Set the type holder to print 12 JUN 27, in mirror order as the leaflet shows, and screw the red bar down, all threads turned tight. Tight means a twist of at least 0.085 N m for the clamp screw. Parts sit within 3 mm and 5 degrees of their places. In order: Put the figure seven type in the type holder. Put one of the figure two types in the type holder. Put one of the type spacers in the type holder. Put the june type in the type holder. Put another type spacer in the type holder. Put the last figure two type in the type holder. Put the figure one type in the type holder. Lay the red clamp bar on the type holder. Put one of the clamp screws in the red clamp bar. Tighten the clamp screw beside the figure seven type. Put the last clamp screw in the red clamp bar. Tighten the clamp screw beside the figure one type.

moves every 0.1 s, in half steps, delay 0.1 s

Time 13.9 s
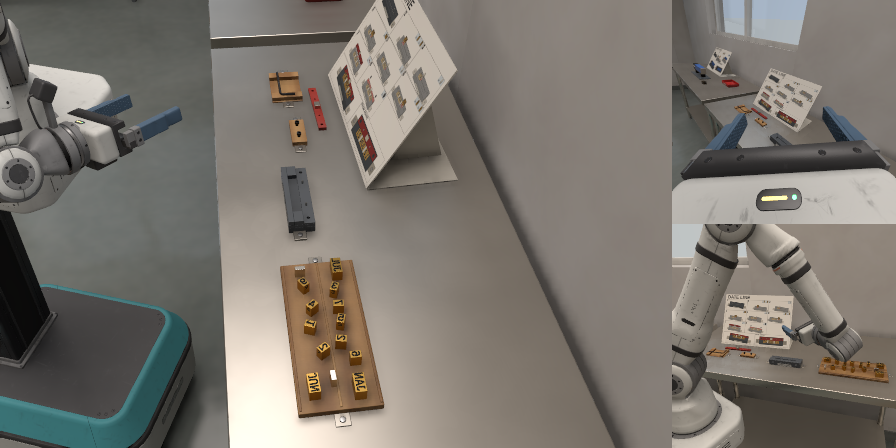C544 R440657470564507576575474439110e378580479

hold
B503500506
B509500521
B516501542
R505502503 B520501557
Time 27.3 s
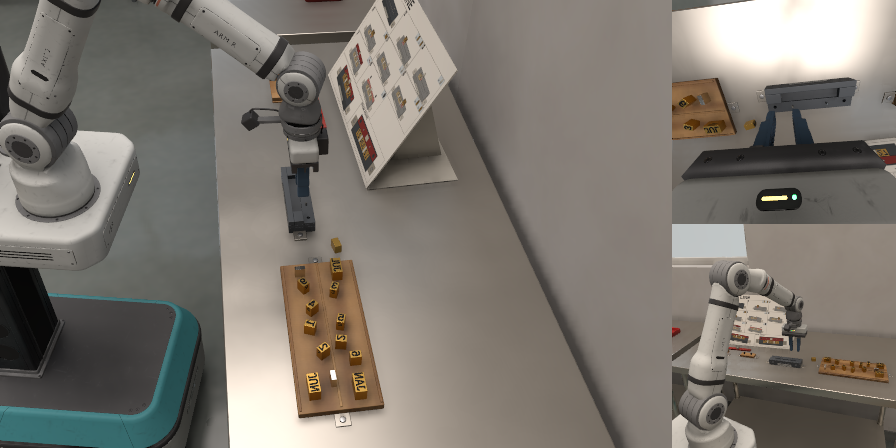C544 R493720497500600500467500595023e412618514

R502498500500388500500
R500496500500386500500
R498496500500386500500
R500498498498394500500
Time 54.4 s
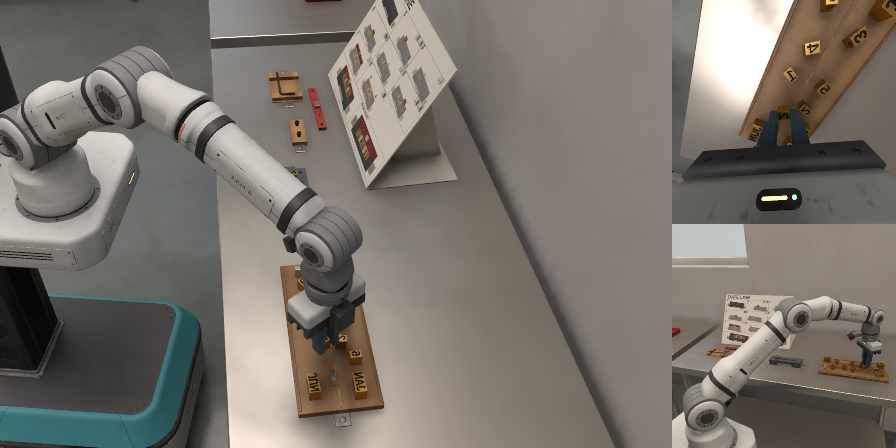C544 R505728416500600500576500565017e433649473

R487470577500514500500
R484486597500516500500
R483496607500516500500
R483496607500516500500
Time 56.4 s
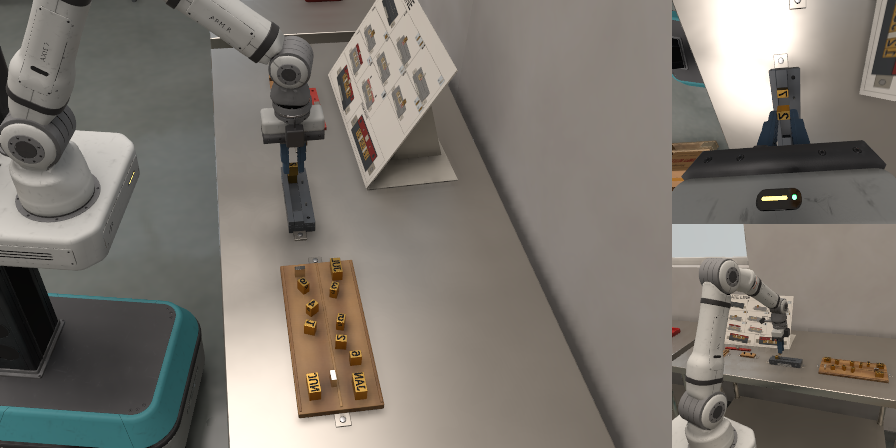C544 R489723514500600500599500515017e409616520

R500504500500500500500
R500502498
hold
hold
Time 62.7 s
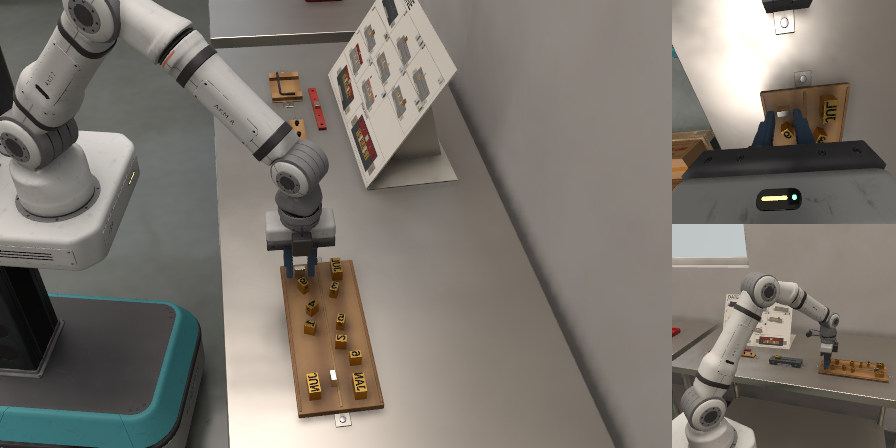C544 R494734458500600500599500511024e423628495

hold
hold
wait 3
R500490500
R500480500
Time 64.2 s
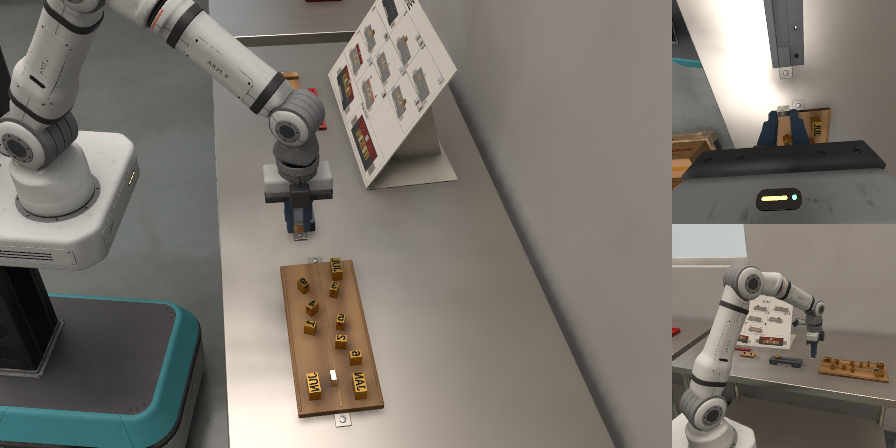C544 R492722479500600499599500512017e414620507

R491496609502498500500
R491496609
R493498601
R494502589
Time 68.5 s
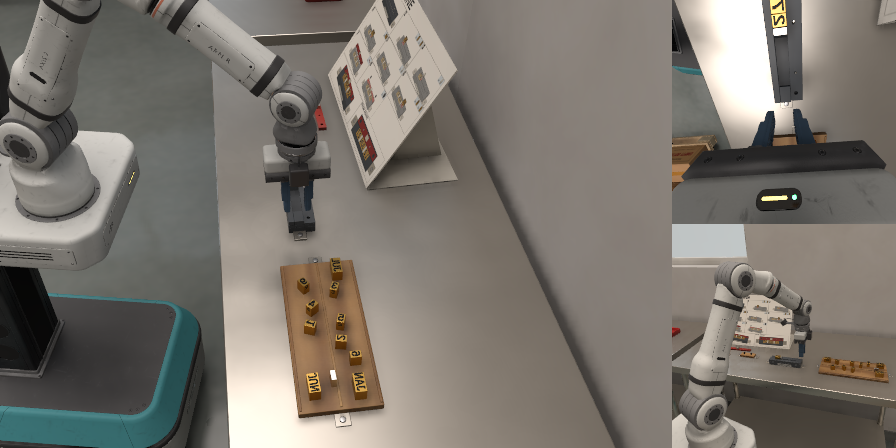C544 R492723481500600500599500514026e415620506

R511498389
R511500389
R511498389
R511498391
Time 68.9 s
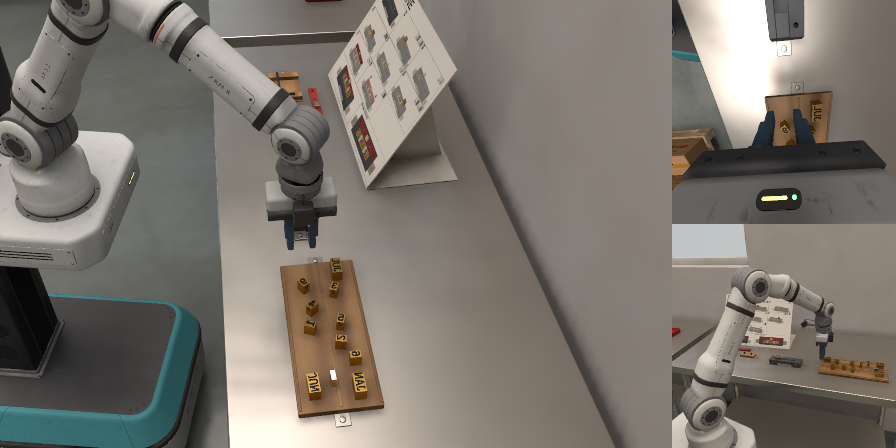C544 R494722460500600500599500514026e419624498

R511498391
R511498389
R511498389
R511498391
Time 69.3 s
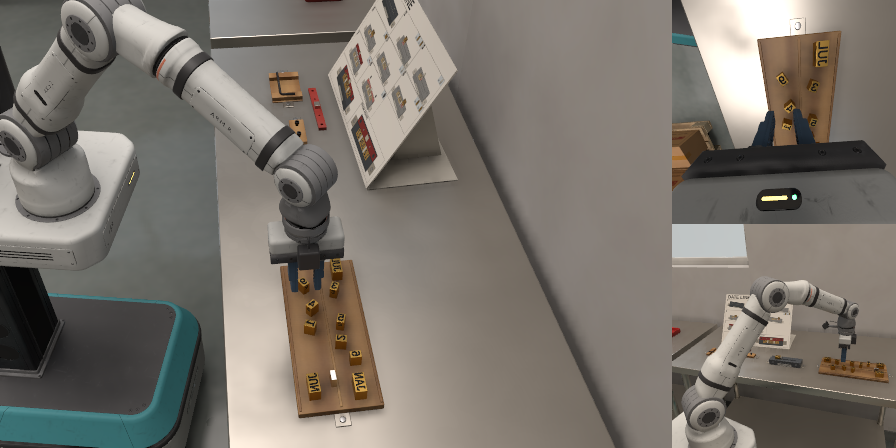C544 R497722434500600500599500514026e425635483

R511500391
R509500395
R510502403
R507508421
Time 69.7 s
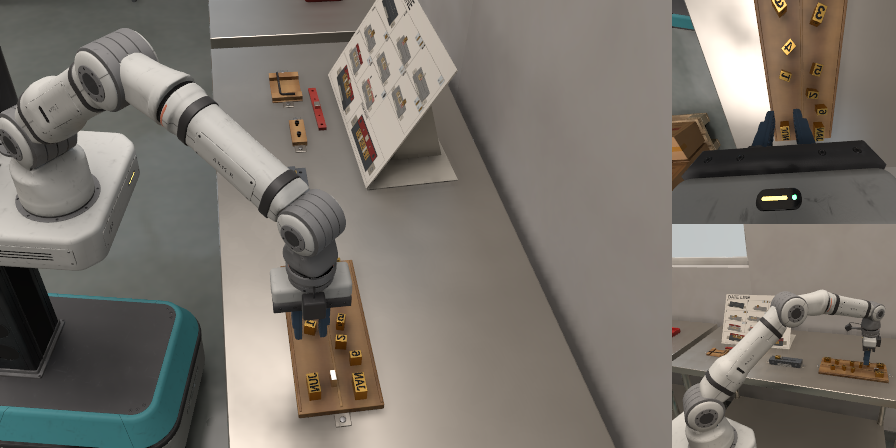C544 R499722411500600500599500514026e430649469

R505516448
R502518472
R501512490
R500508498
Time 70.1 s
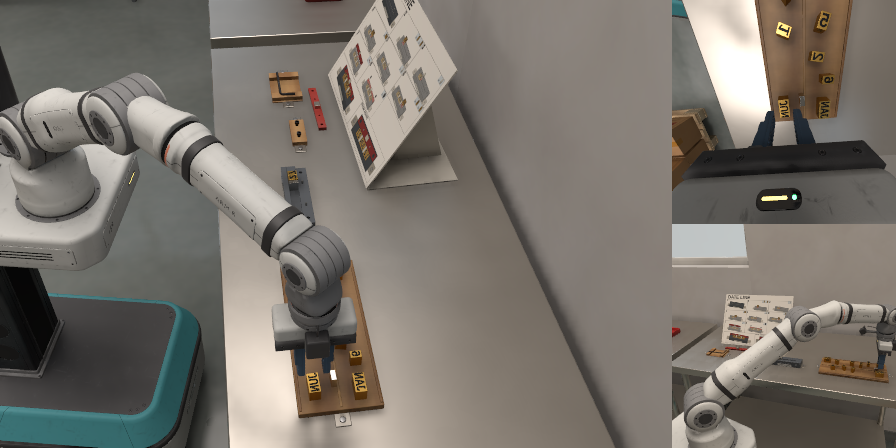C544 R500725401500600500599500514026e433657464

R500504502
hold
hold
hold
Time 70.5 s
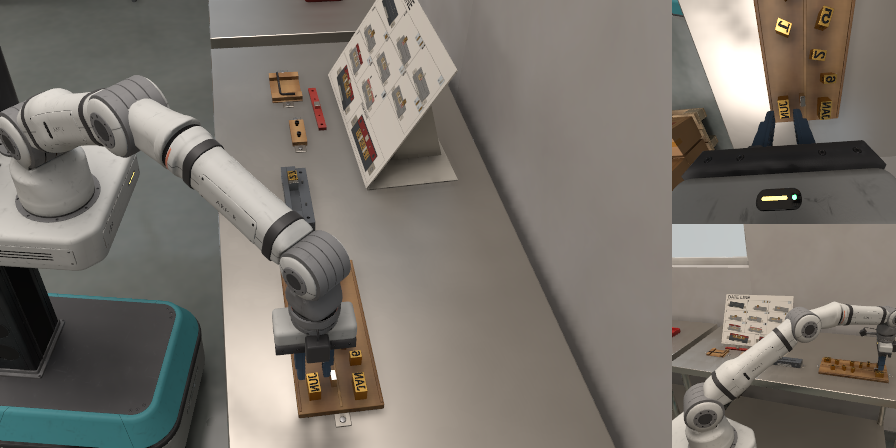C544 R500726401500600500599500514026e433657464

hold
R500510498
R500520498500498500500
R500530500
R500530500
R500524500
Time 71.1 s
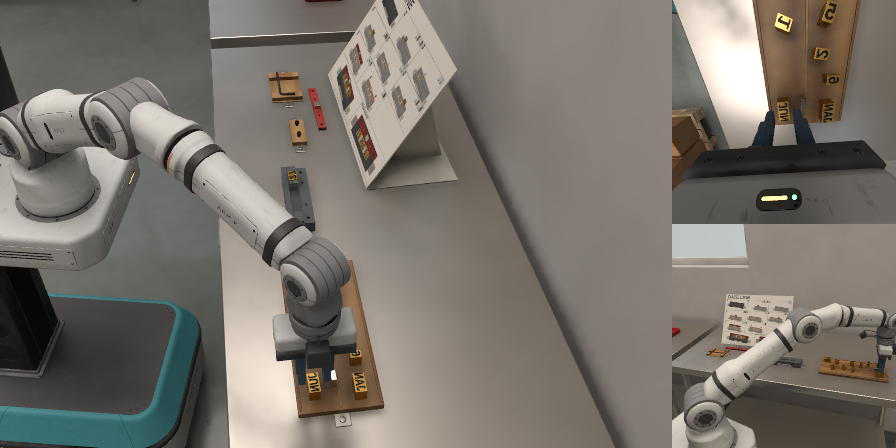C544 R500729401500600500599500515026e433658464

R500516500
R500508500
R500506500
hold
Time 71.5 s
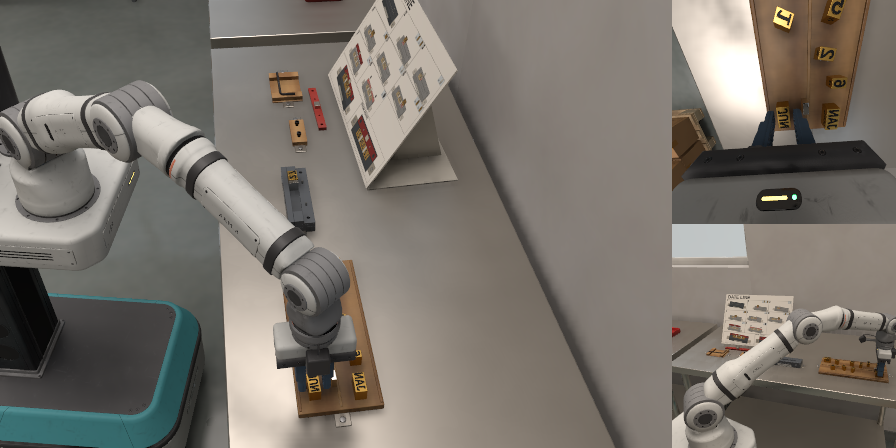C544 R500733401500600500599500515026e433659464

hold
R500498500500500500474
hold
hold
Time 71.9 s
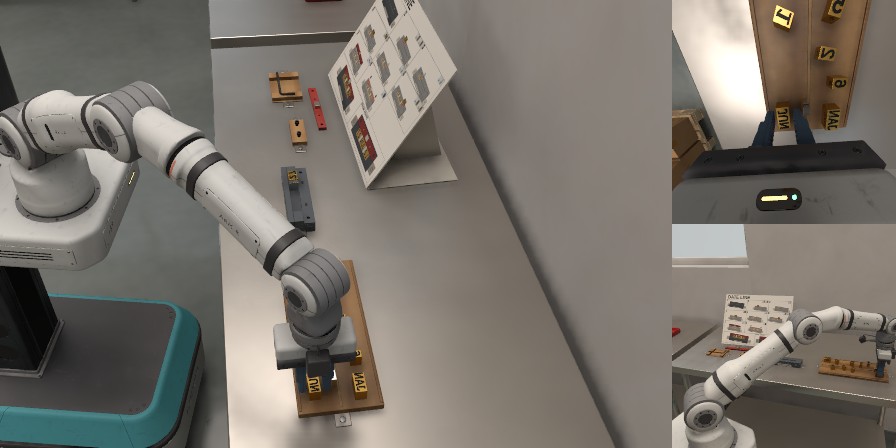C544 R500734401500600500599500515022e433659464

hold
hold
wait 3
R500490500
R498478500
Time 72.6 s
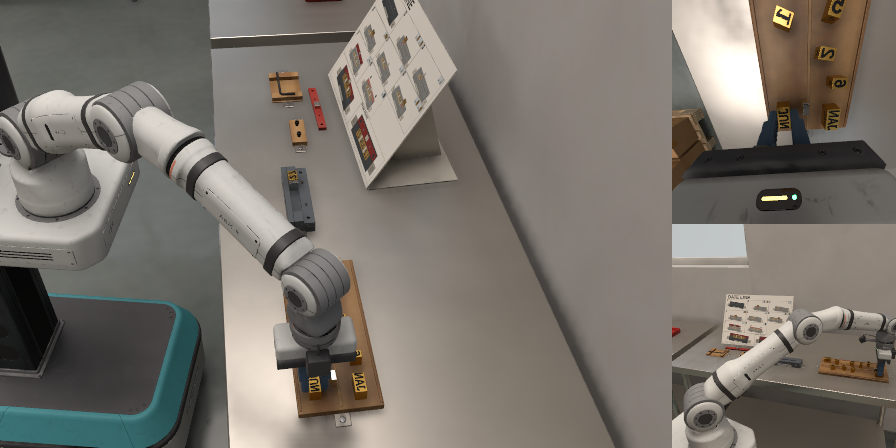C544 R500734401500600500599500515017e433659463

R498462500
R500458500500492500500
R500468500500452500500
R500486500500412500500
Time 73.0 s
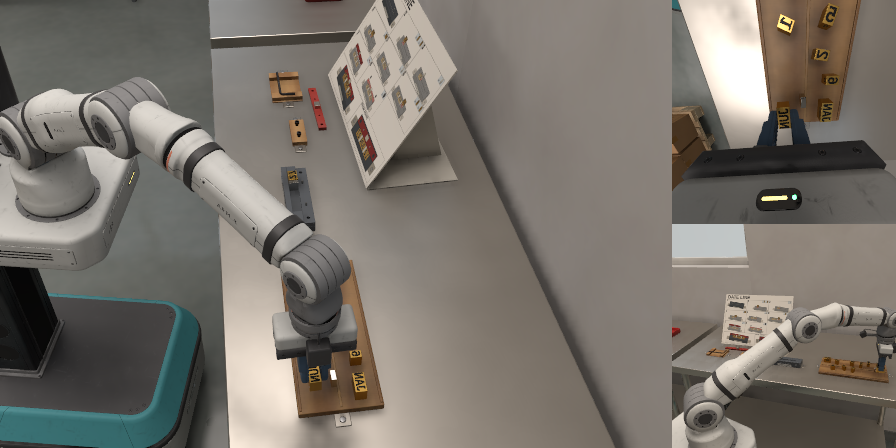C544 R500726401500600500598500521017e433657464

R500494500500392500500
R500496500500388500500
R500496500500388500500
R500496500500388500500
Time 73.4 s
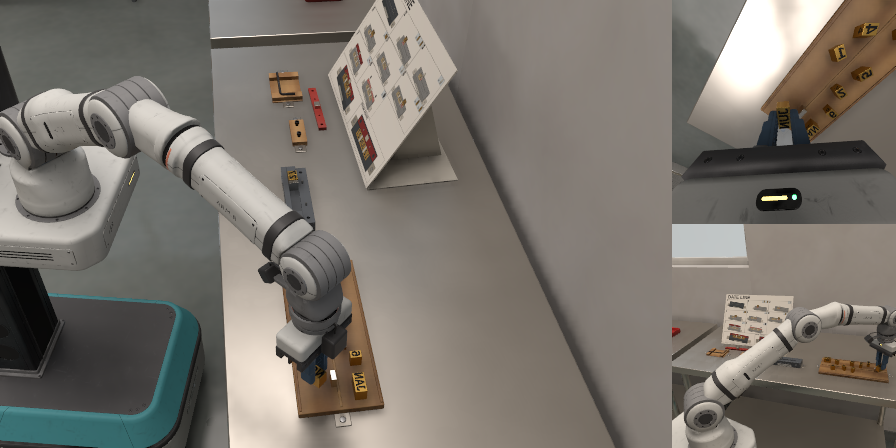C544 R500725401500600500545500589017e433657464

R500496500500388500500
R498494502500394500500
R499490508500430500500
R497484520500466500500
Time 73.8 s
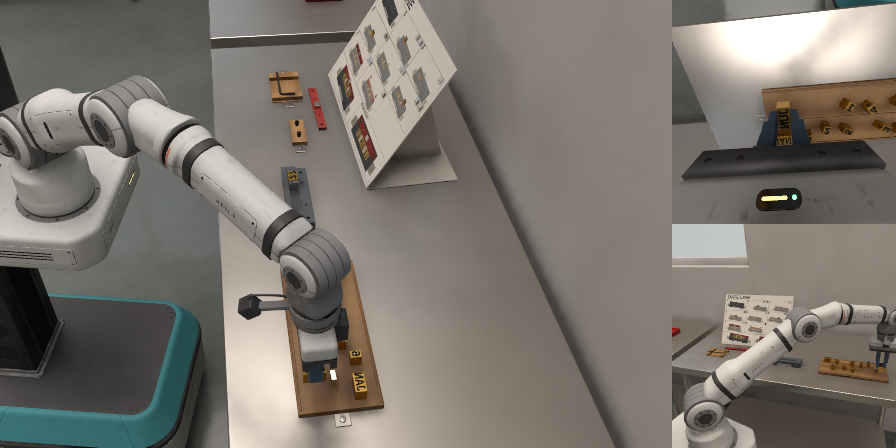C544 R500724401500600500479500598017e433657464

R495484542500478500500
R492486567500474500500
R492490587500468500500
R490494595500464500500
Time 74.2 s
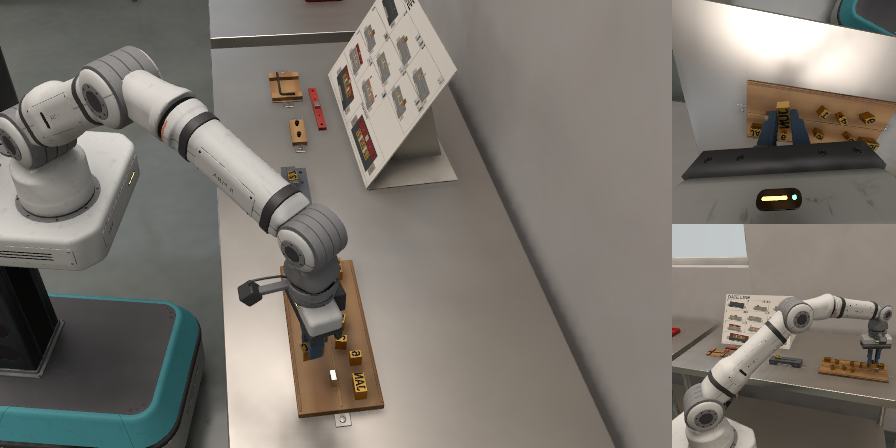C544 R499722412500600500460500592017e430648470

R490498599500462500500
R491498601500462502500
R491496601500462502500
R490496599502462500500
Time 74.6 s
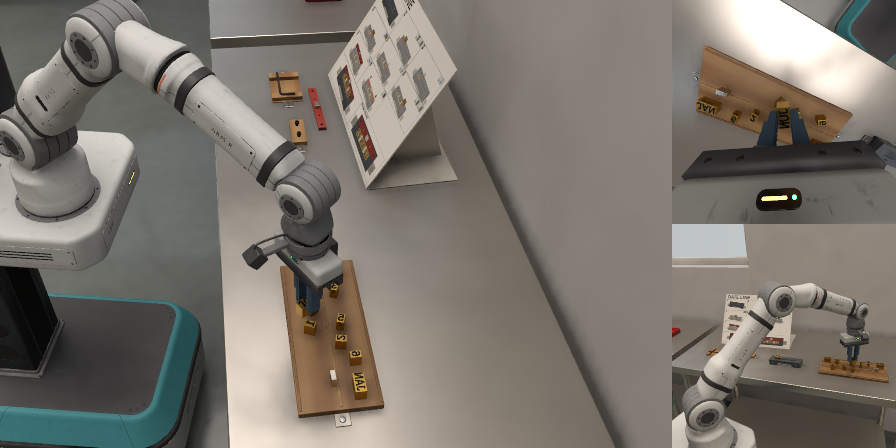C544 R497722433500600499436500577017e425635483

R488496599502462500500
R490498599500462500500
R490498599500462500500
R490498599502462500500
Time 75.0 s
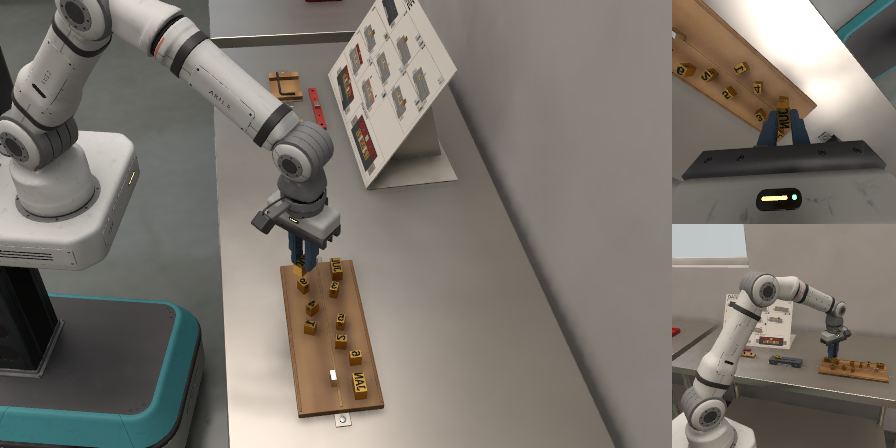C544 R495721457500600499415501553017e419625497

R490498599502462500500
R491498601500462500500
R490496599500462502500
R490496599500462502500
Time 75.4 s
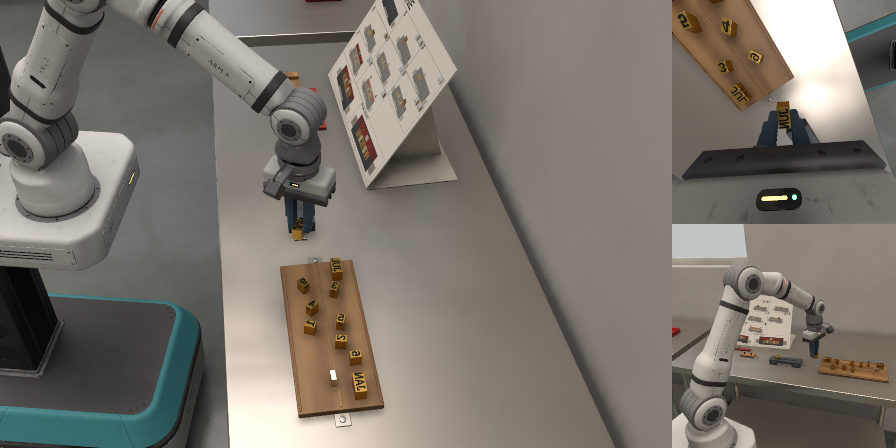C544 R493721478500600499404500527017e414620507

R490498599502462500500
R488498599502464500500
R490500593502466500500
R491504583500468500500
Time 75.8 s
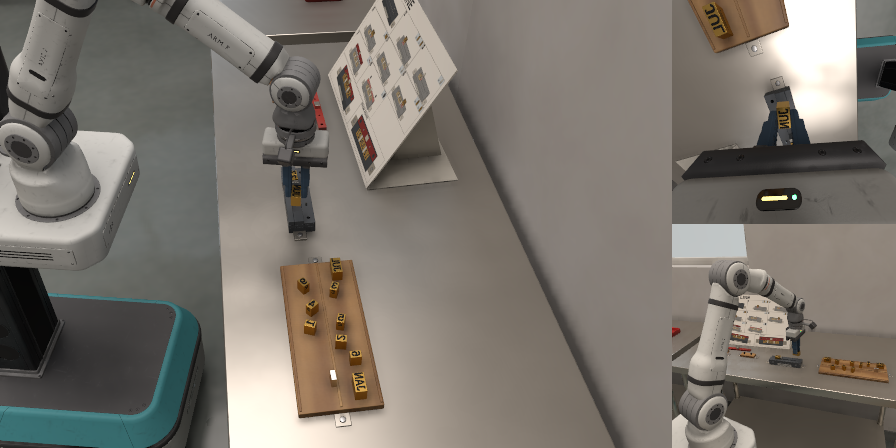C544 R491721497500600500400500503017e411618513

R494510561500474500500
R496514536502482500500
R499516516
R500510504
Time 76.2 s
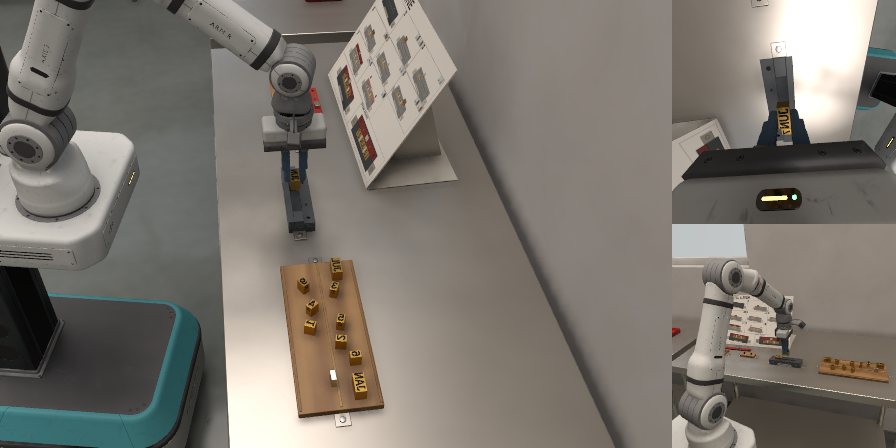C544 R490723508500600500401500486017e410617518

R500506500500500500500
hold
hold
hold
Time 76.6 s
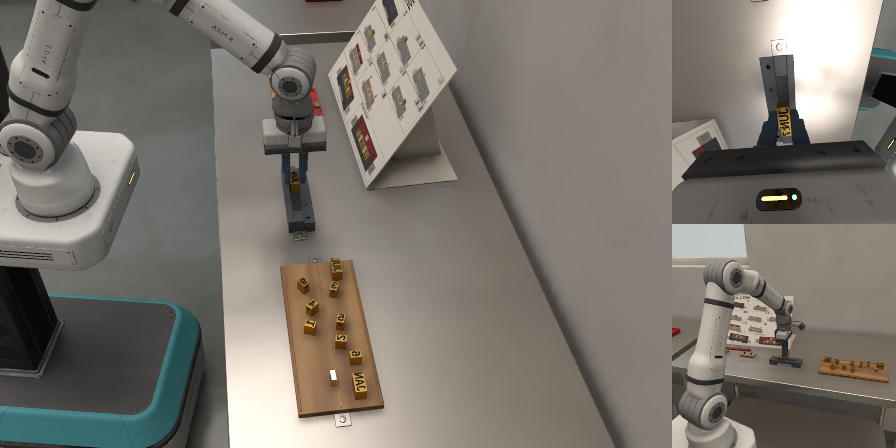C544 R490725508500600500401500486017e411617518

hold
R500506498
R500512498
R500516500
R500516502
R498516502
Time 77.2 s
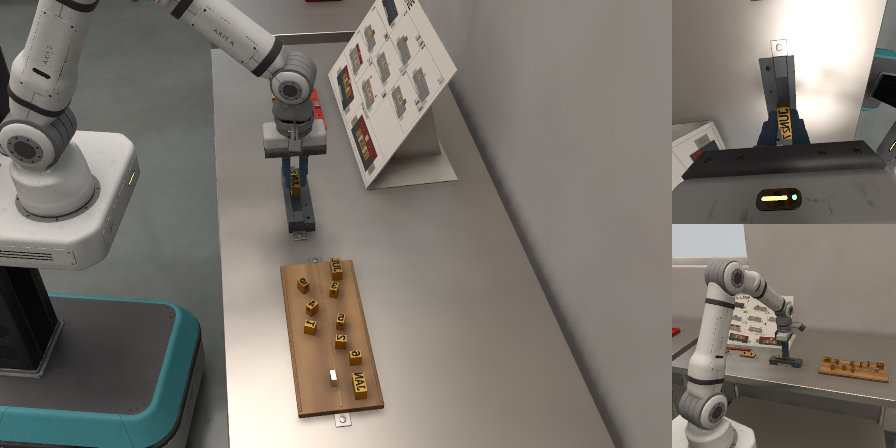C544 R490727508500600500401500486017e412618517

R498514502
R498510500
R500508500
R500506500
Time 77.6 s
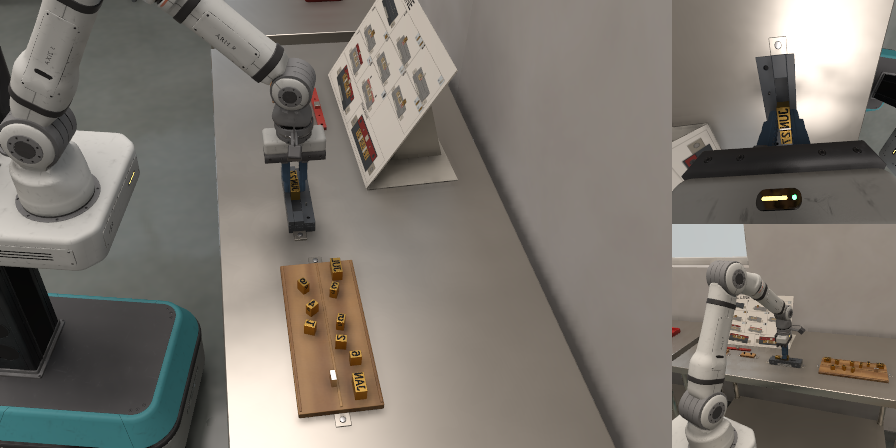C544 R489730508500600500401500486017e414618517

R500506500
R498504500
R498502500
hold
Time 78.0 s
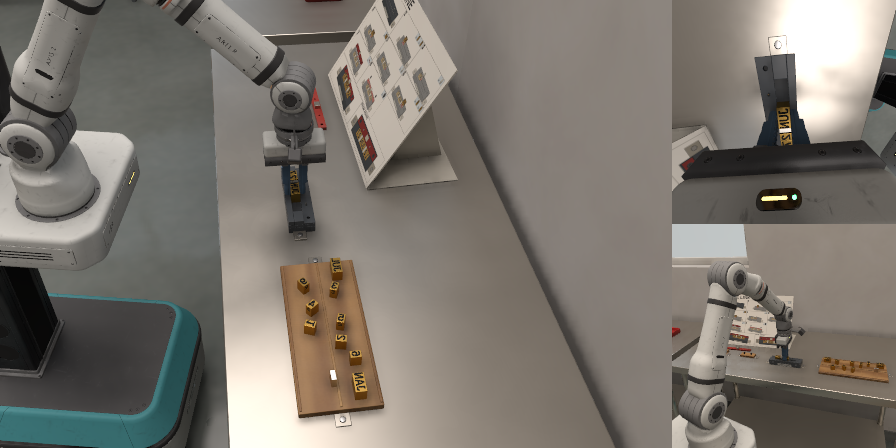C544 R489732508500600500401500486017e414619517

hold
R500502500500500500510
R500502500500500500509
hold
hold
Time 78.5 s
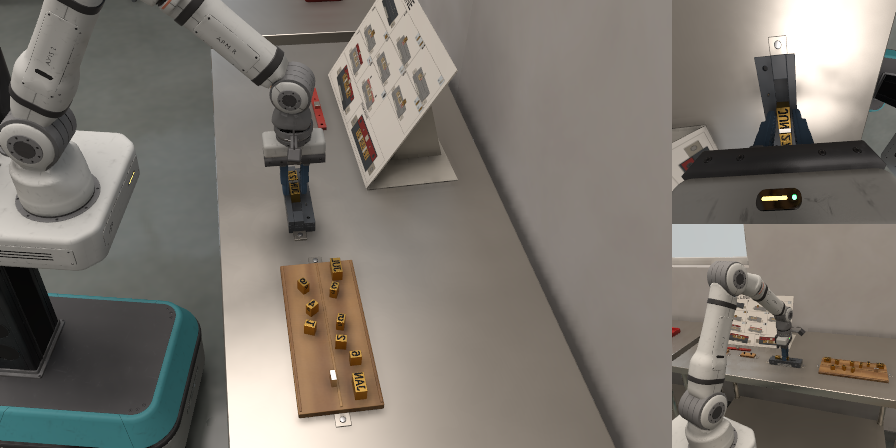C544 R490732508500600500401500486026e414619517

R498492500
R498482500
R501470492500506500500
R504462476500516500500
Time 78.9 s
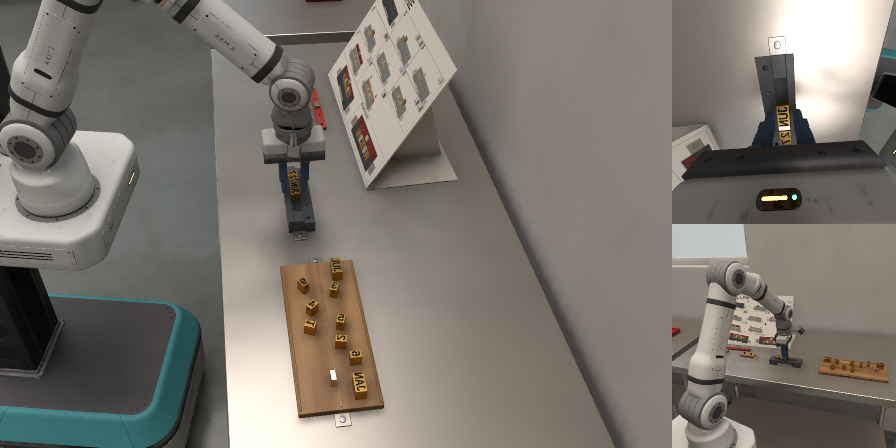C544 R489729508500600500401500486026e413618517

R507464453500526500500
R509476429500534500500
R514488415500536500500
R514496409500538500500
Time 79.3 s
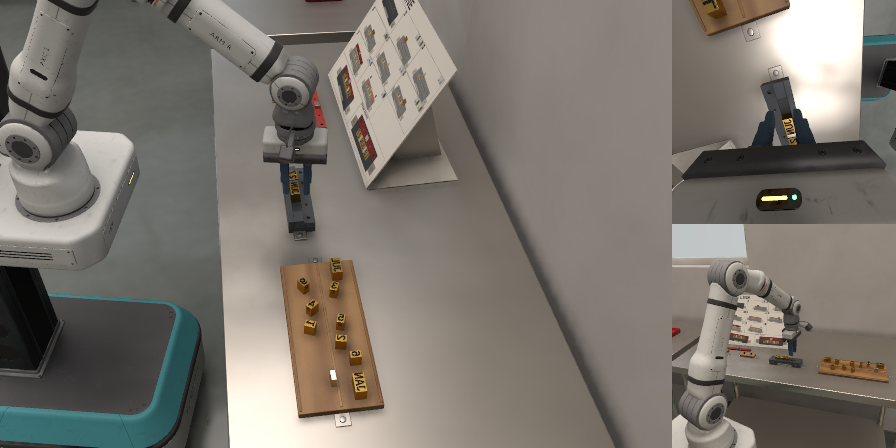C544 R492723494500600500401500510026e412618513

R514500409500538500500
R514498409498538500500
R514498409498538500500
R514498409500538500500
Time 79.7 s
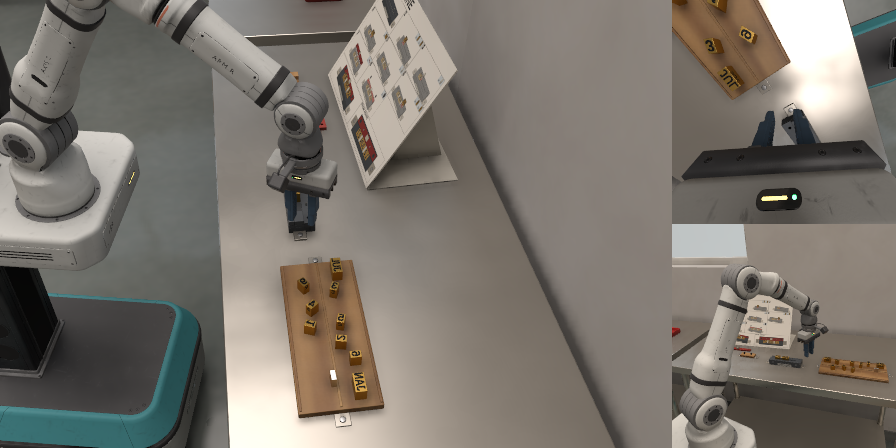C544 R494723477500600500406500535026e416621507

R514498409500538500500
R514500409498538500500
R514498409498538500500
R514498409500538500500
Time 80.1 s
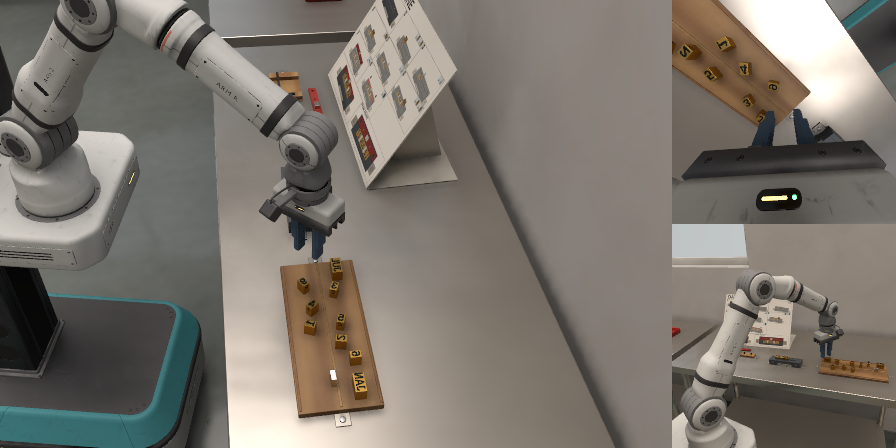C544 R497722458500600500420500560026e421626498

R514498409500538500500
R512498409498538500500
R512498409498538500500
R514500409500538500500
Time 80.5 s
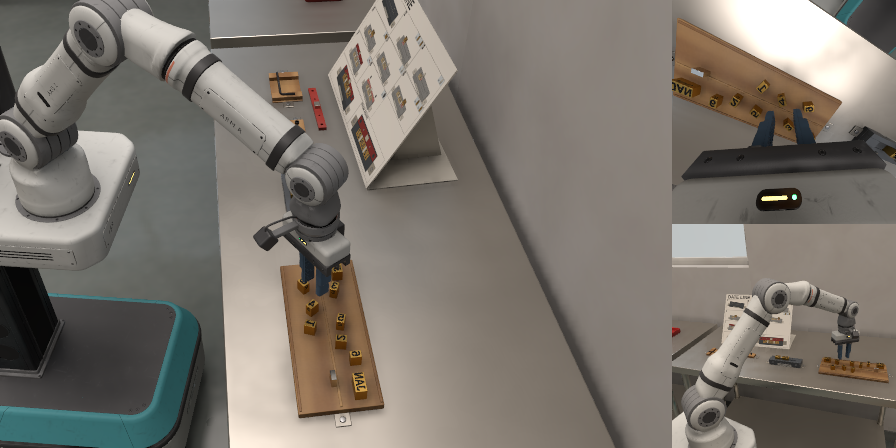C544 R500722438500600500440500580026e426633487

R516500409500538500500
R514498409498538500500
R512500411498538498500
R512502415500536498500
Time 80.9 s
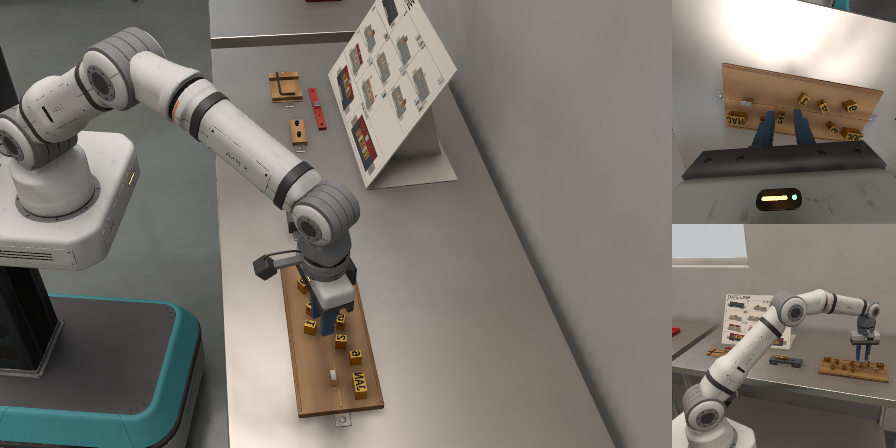C544 R504722416500600500468500595026e432648473

R511508429500530500500
R509516451498522500500
R504518474498514500500
R501512490
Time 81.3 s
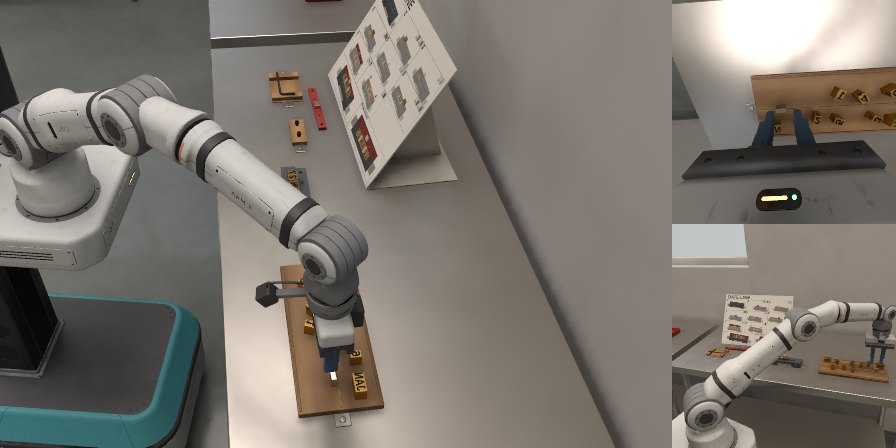C544 R506724405500600500484500599026e435658467

R500508498
hold
R500500500
hold
hold
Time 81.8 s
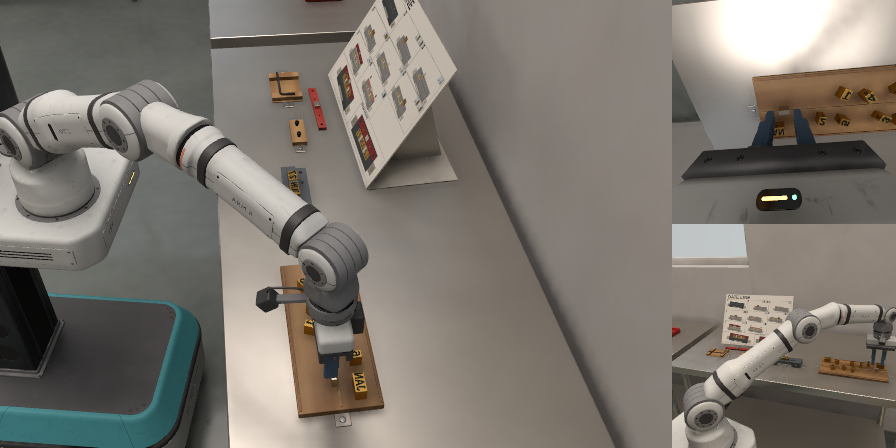C544 R506726405500600500486500599026e436659466

hold
R500510500
R500520498500496500500
R498528498
R498530500500496500500
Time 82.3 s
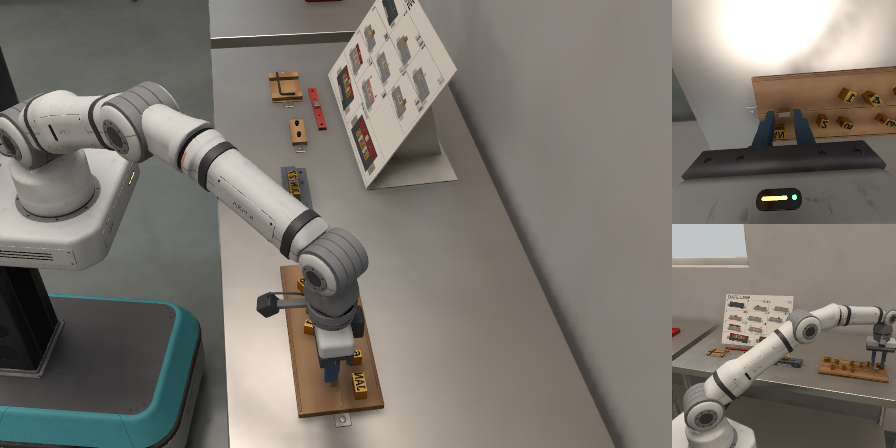C544 R506729404500600500484500599026e436660465

R500524500
R500516500
R500510500
hold
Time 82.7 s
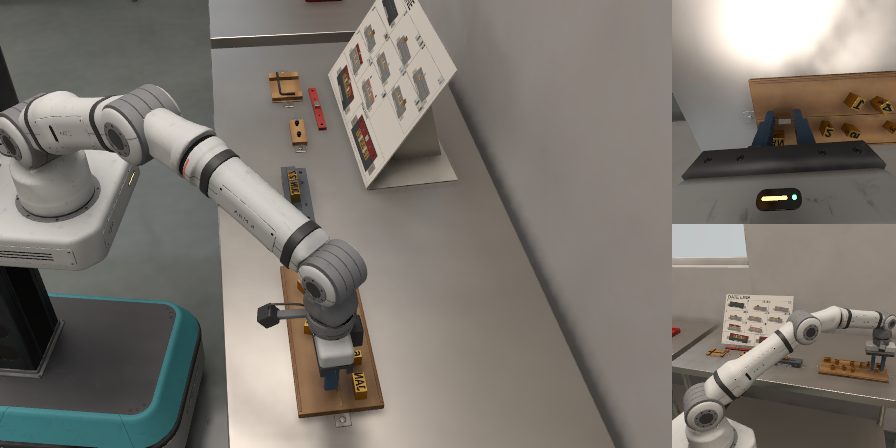C544 R506733404500600500483500599026e436661465

R500502500
R500500500500500500474
hold
hold
hold
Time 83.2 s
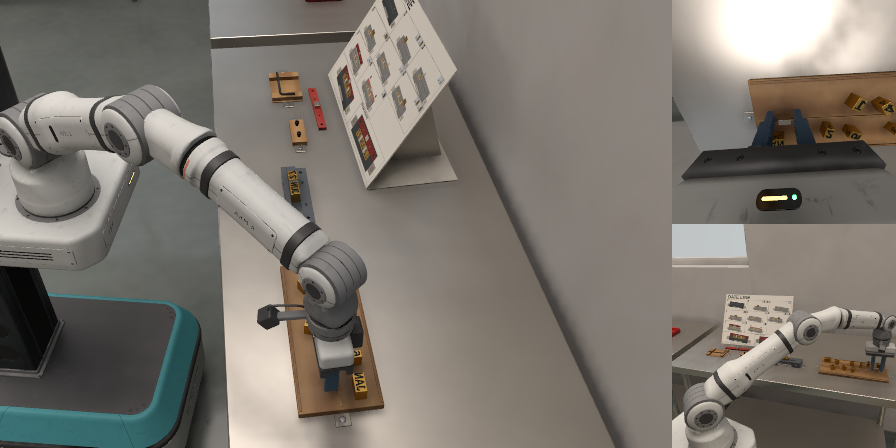C544 R506734404500600500483500599023e436661465

hold
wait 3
R498490500
R498480500
R500470500
